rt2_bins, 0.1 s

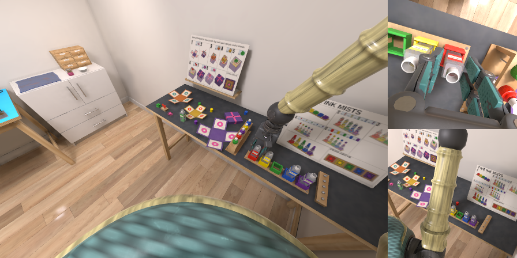R 560 -219 85, 0 0 -100, 46 89 1, 40. Camera 129 16 623, 67 14 -73, 21 -98 0

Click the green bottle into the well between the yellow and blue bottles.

0 128 129 140 128 128 128 163
